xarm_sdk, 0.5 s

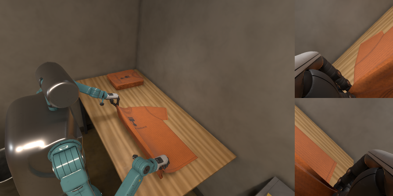R 503 -306 924, 31 0 -95, 95 0 31, 0, tips 15 35 125, 21 50 126, 5 50 125. L 502 313 923, 31 1 -95, -95 0 -31, 0, tips 16 -35 125, 22 -50 126, 2 -50 126. Base. Camera 75 -666 1788, 48 65 -59, 84 -53 10
right.set_servo_cartesian([502.8, -306.5, 923.6, 161.9, 0.0, 89.9])
right.set_gripper_position(2)
right.move_thumb(15.2, 34.8, 124.6)
right.move_index(21.5, 49.9, 125.5)
right.move_middle(4.8, 50.0, 125.3)
left.set_servo_cartesian([501.7, 313.3, 922.6, -161.8, 0.5, -89.6])
left.set_gripper_position(0)
left.move_thumb(15.9, -35.1, 125.1)
left.move_index(21.5, -50.2, 125.6)
left.move_middle(1.6, -49.8, 125.6)
base.move(0.0, 0.0, 0.0)

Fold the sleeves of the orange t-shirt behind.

right.set_servo_cartesian([464.6, -306.5, 887.6, 159.4, -0.2, 89.9])
right.set_gripper_position(4)
right.move_thumb(19.8, 73.4, 105.2)
right.move_index(17.7, 22.9, 110.2)
right.move_middle(5.2, 38.8, 118.7)
left.set_servo_cartesian([463.2, 313.4, 887.4, -159.4, 0.2, -90.1])
left.move_thumb(19.8, -75.8, 104.6)
left.move_index(17.5, -23.6, 111.4)
left.move_middle(5.6, -37.4, 117.9)
base.move(0.0, 0.2, 0.0)
